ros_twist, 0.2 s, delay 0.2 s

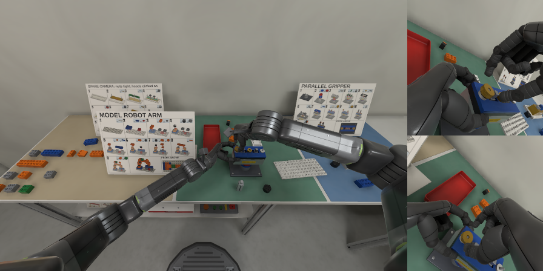R 475 -145 1010, 0 -1 -100, 99 16 0, 19, tips 15 23 124, 16 71 125, 6 44 74, -10 40 66, -22 39 59. L 476 -147 953, 0 -98 -21, -100 0 0, 51, tips 15 -13 125, 23 -79 125, 7 -79 126, -10 -43 56, -22 -42 51. Base. Head 0 45. Camera 74 -2 1470, 71 0 -71, 0 -100 0

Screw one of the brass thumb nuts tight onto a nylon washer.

right_twist: {linear: {x: 0.003, y: 0.001, z: -0.037}, angular: {x: -0.01, y: -0.01, z: 0.06}}
right_gripper: {position: 0.019}
right_thumb: {thumb_x: 0.000, thumb_y: 0.000, thumb_z: 0.000}
right_index: {index_x: 0.000, index_y: 0.000, index_z: 0.000}
right_middle: {middle_x: 0.000, middle_y: 0.000, middle_z: 0.000}
right_ring: {ring_x: 0.000, ring_y: 0.000, ring_z: 0.000}
right_little: {little_x: 0.000, little_y: 0.000, little_z: 0.000}
left_twist: {linear: {x: 0.000, y: 0.000, z: 0.000}, angular: {x: 0.00, y: 0.00, z: 0.00}}
left_gripper: {position: 0.036}
left_thumb: {thumb_x: 0.000, thumb_y: 0.000, thumb_z: 0.000}
left_index: {index_x: 0.000, index_y: 0.000, index_z: 0.000}
left_middle: {middle_x: 0.000, middle_y: 0.000, middle_z: 0.000}
left_ring: {ring_x: 0.000, ring_y: 0.000, ring_z: 0.000}
left_little: {little_x: 0.000, little_y: 0.000, little_z: 0.000}
cmd_vel: {linear: {x: 0.000, y: 0.000}, angular: {z: 0.00}}
head: {pan: 0.00, tilt: 0.00}
